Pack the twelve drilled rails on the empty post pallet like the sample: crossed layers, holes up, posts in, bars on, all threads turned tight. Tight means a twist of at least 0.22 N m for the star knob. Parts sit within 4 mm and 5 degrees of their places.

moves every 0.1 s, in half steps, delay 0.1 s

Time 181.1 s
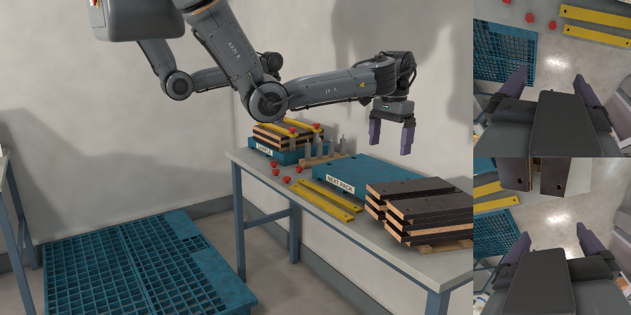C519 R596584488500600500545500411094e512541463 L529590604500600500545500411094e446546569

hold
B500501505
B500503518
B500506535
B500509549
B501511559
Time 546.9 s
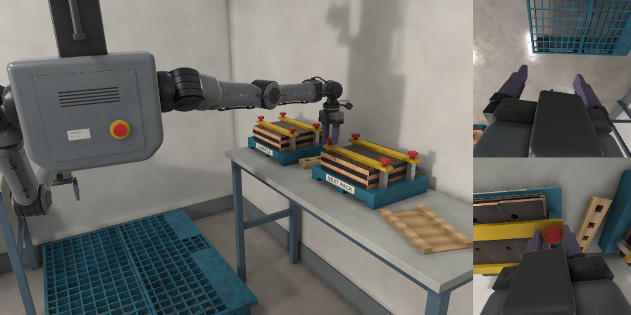C519 R591622626500600500429500571043e519561576 L313665600500600500595500530094e333622513

R499500502502390501500
R500502500500390500500
R499502497500392500500
R501500498500392500500
R500500500500390500500
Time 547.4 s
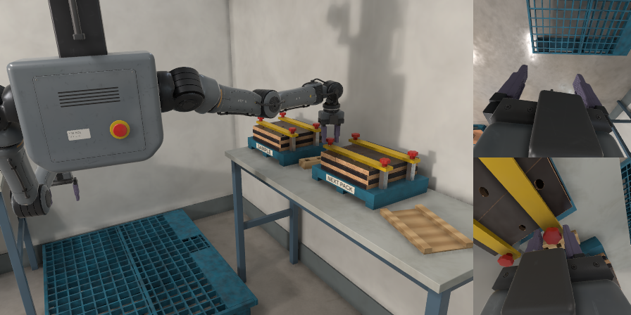C519 R591622626500600500403500474043e519569573 L313665600500600500595500530094e333622513

R499500502500390500500
R500500500500392500500
R501500498500392500500
R500500500502392501500
R500500500501392503500
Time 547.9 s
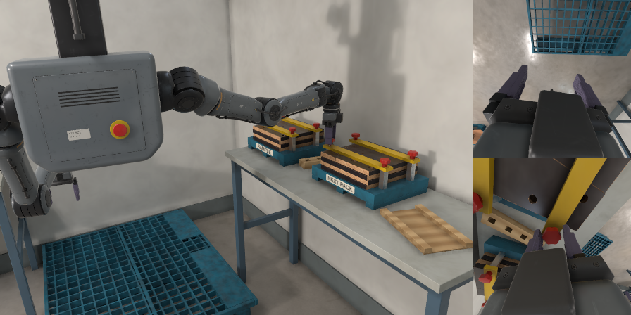C519 R591622626500600500475500403043e520574570 L313665600500600500595500530094e333622513

R500500500500392500500
R500500500500392500500
R500500500500392500500e518478491
R502498501500392500500
R502498501500390500500
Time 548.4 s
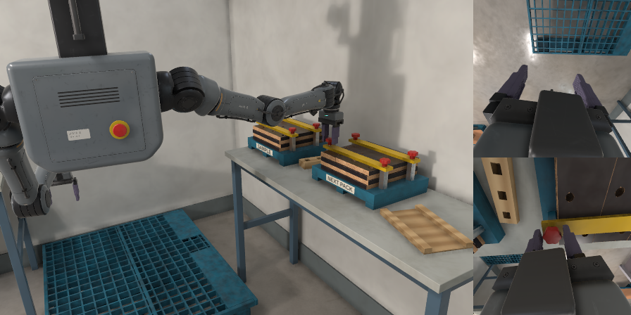C519 R591622626500600500571499430043e523570568 L313665600500600500595500530094e333622513

R500500500499392502500
R498500499499392502500
R500500500502392501500
R500500500502392501500
R500500500500392500500
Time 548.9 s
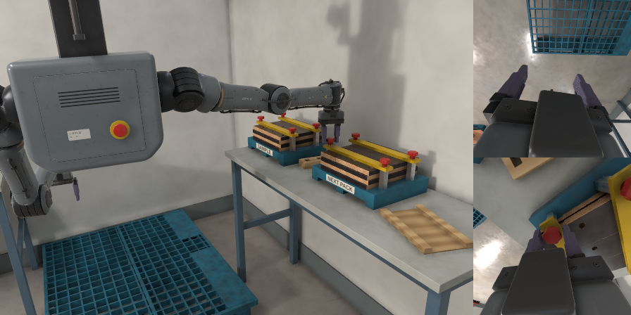C519 R590622626500600500596500526043e527561567 L313665600500600500595500530094e333622513

R500500500500392500500
R500500500500390500500
R500500500500390500500
R500498500500392500500e499508497
R500498500500392500500
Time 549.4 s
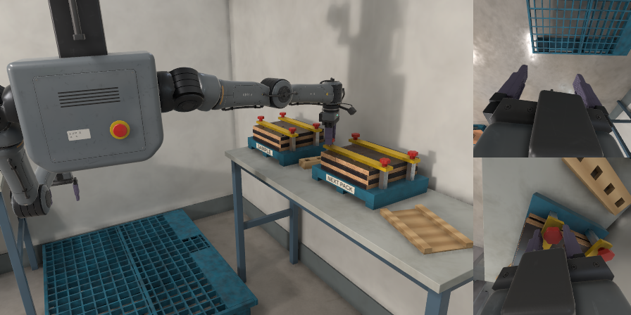C519 R590622626500600500526500597043e528558567 L313665600500600500595500530094e333622513

R500502500500390500500
R502500501500390500500e499502502
R502500501500390500500
R500500500500416500500
R500500500500460500500
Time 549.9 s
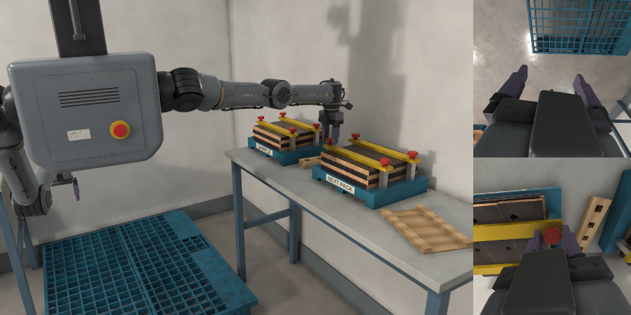C519 R590622626500600500435500576043e528557567 L313665600500600500595500530094e333622513

R500500500
hold
R500500500500502500481
hold
hold
hold
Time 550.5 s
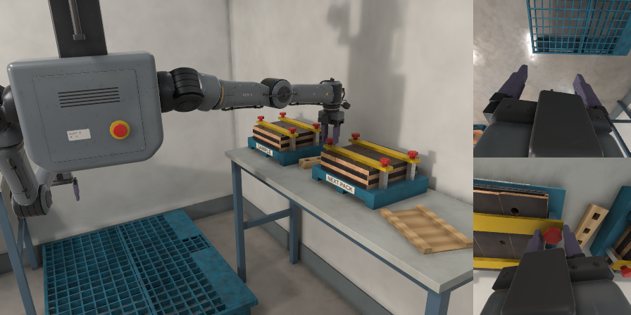C519 R591622626500600500432500573040e528557567 L313665600500600500595500530094e333622513

hold
hold
R500500500500524500490
R500500500500568500500e497512501
R500500500500600500500
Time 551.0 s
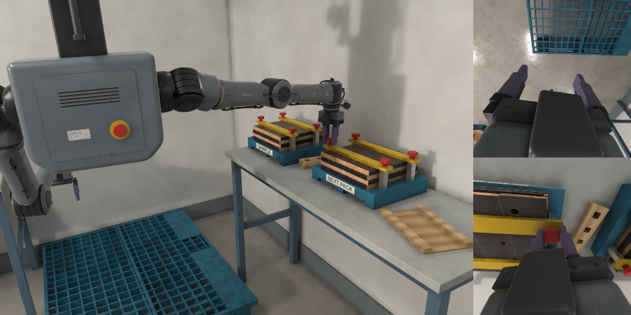C519 R590622626500600500443500582032e527558567 L313665600500600500595500530094e333622513

R500500500500608500500
R500500500500610500500
R500500500500610500500e491532501
R500500500500610500500
R500500500498608499500
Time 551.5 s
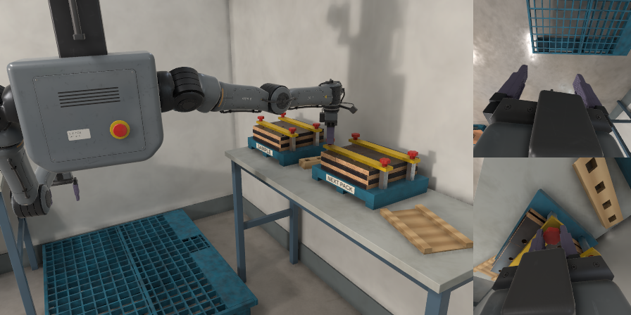C519 R590622626500600500542500591032e526565567 L313665600500600500595500530094e333622513

R501500498498608499500
R501500498498610499500
R501500498498610499500
R501500498498608499500
R501500498498608499500
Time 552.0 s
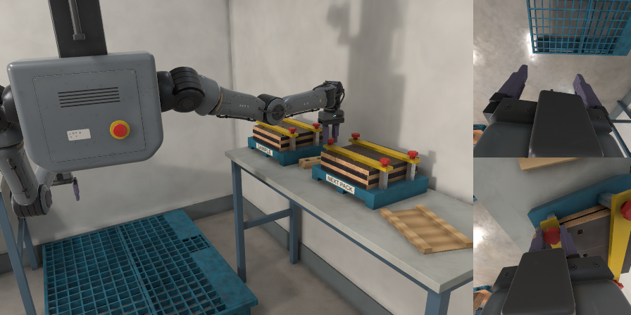C519 R591622626500600500600500509032e522573568 L313665600500600500595500530094e333622513

R498500499498608499500
R498500499498608499500
R501500498497610501500
R501500498499608502500
R498500499500608500500
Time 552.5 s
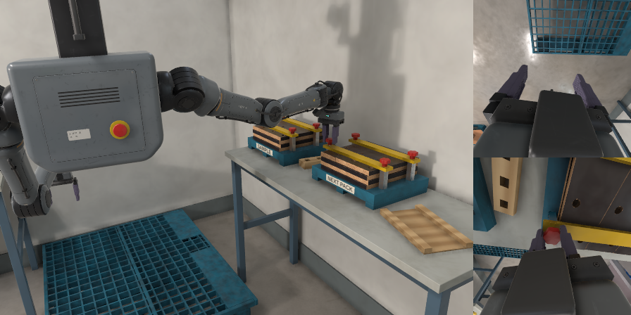C519 R591623626500600500557501418032e520573571 L313665600500600500595500530094e333622513

R498500499498608499500
R498500499497608501500
R500500500499608502500
R498500499500610500500
R498500499500608500500
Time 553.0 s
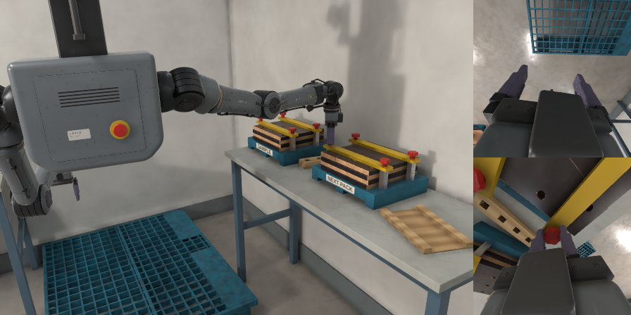C519 R591623626500600500458500409032e519565575 L313665600500600500595500530094e333622513

R498500499500608500500
R500500500499608502500
R500500500499608502500
R498500499500610500500e499496502
R498500499500610500500
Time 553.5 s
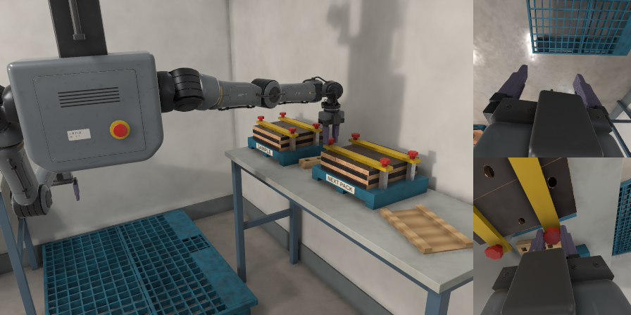C519 R591623626500600500400500490032e519559577 L313665600500600500595500530094e333622513

R500500500500610500500e498504499
R500500500500610500500
R500500500500608500500e502492501
R500500500500608500500e500502500
R500500500500586500500
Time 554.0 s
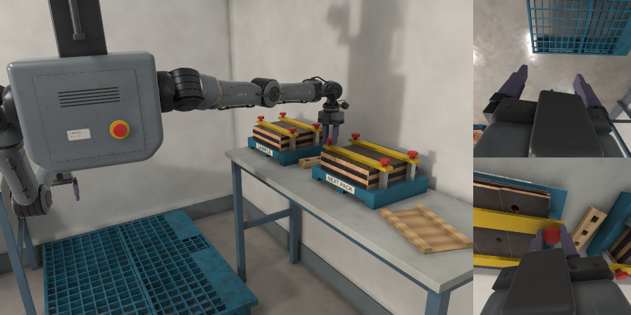C519 R591623626500600500442500581032e519558577 L313665600500600500595500530094e333622513

R500500500500542500500
hold
hold
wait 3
R502500501
hold
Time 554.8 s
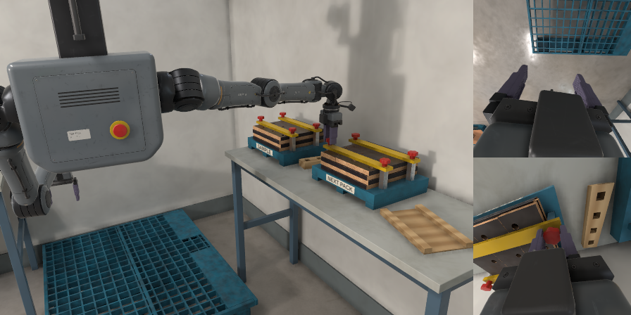C519 R591623626500600500467500594032e520558577 L313665600500600500595500530094e333622513

hold
R502500501500500500511
hold
hold
hold
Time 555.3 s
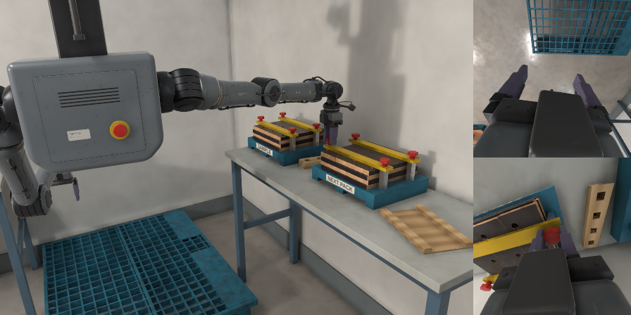C519 R591623626500600500467500594032e520558577 L313665600500600500595500530094e333622513

hold
R500500500
R500500500500492500500
R500500500500454500500e499514497
R500500500500412500500
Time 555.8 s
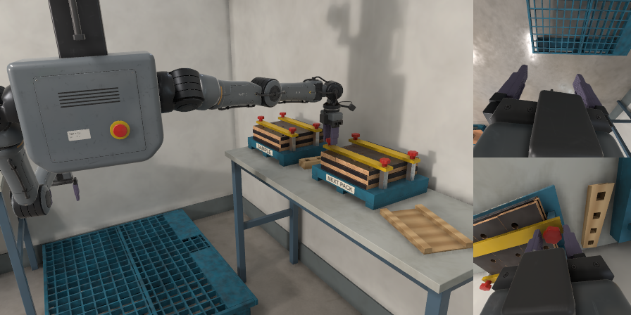C519 R591623626500600500460500592043e520559576 L313665600500600500595500530094e333622513

R498502499500394500500
R500500500500392500500
R500500500500390500500
R500500500502390501500e499538485
R500500500502392501500
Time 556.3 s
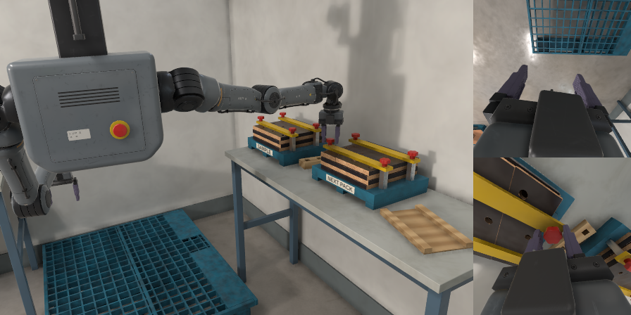C519 R591623626500600500401500515043e519567574 L313665600500600500595500530094e333622513

R500500500500392500500
R499502502500390500500
R500500500500392500500
R501500498500392500500
R500500500500392500500
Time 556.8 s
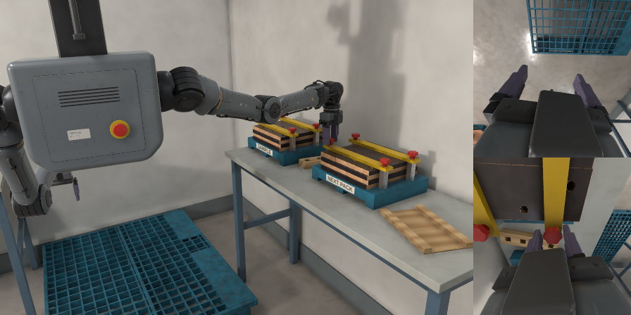C519 R591623626500600500437500422043e520573570 L313665600500600500595500530094e333622513

R500500500499392502500
R500500500499392502500
R500498500502392501500
R500500500502392501500
R500502500500392500500e519472494
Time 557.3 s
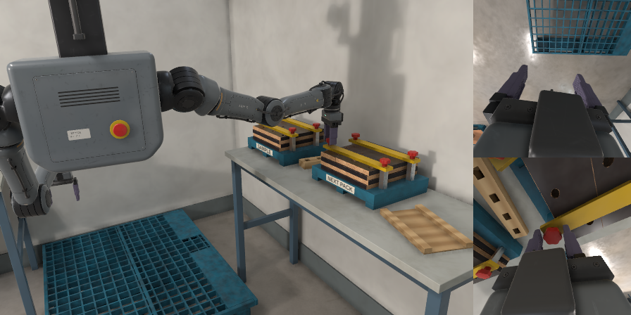C519 R591623626500600500536500407043e522572568 L313665600500600500595500530094e333622513

R500500500500392500500
R500498500500392500500
R500498500499392502500
R500500500499392502500
R500500500502392501500
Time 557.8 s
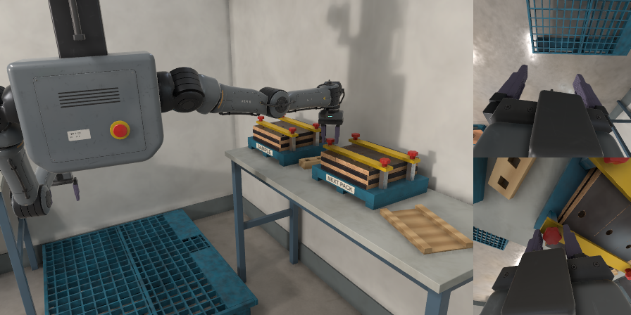C519 R591623626500600499599500485043e527562567 L313665600500600500595500530094e333622513

R500500500500390500500
R500500500500390500500
R500500500500392500500
R500498500500392500500e500500500
R500500500500390500500
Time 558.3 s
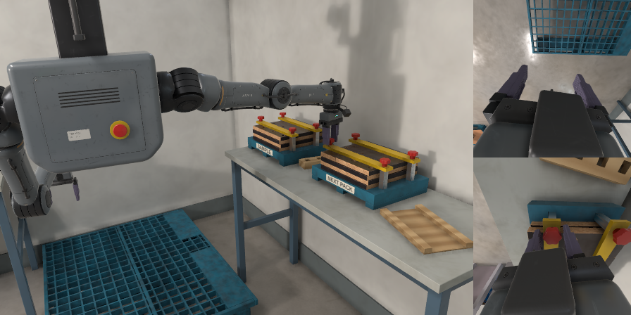C519 R591623626500600500563500578043e528558567 L313665600500600500595500530094e333622513

R500502500500390500500
R502500501500392500500e500500500
R502498501500392500500e498510499
R500500500500390500500
R500500500500398500500
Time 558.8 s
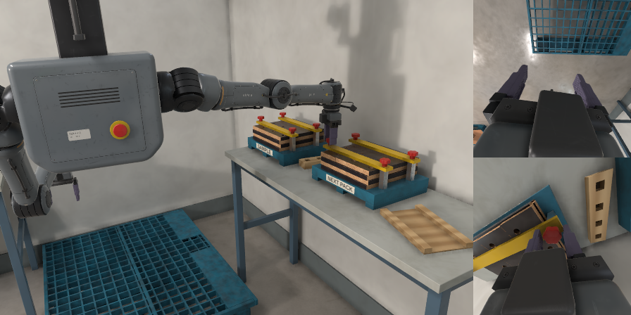C519 R591623626500600500464500593043e528558567 L313665600500600500595500530094e333622513

R500500500500438500500
R500500500500478500500
hold
R500500500500500500480
hold
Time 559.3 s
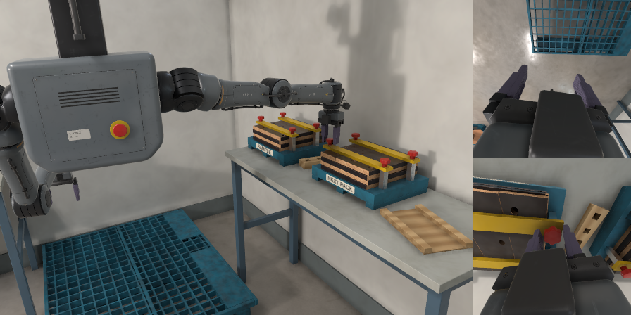C519 R591623626500600500431500572043e528557567 L313665600500600500595500530094e333622513

hold
hold
hold
hold
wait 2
R500500500500508500490
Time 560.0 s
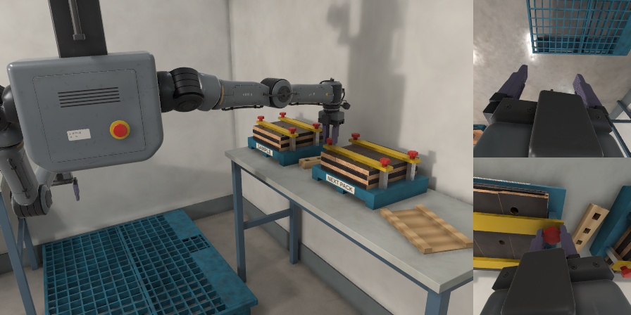C519 R591623626500600500431500573032e528557567 L313665600500600500595500530094e333622513

R500500500500548500500
R500500500500588500500
R500500500500606500500e496518499
R500500500500608500500
R500500500500610500500
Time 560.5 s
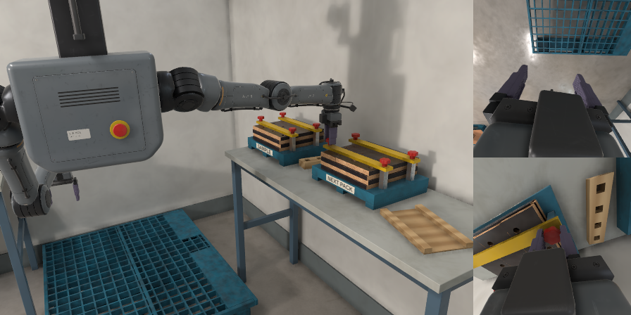C519 R591623626500600500501500600032e527560567 L313665600500600500595500530094e333622513

R500500500500610500500
R500500500500610500500
R502500501500608500500
R502500501500608500500
R500500500499608497500
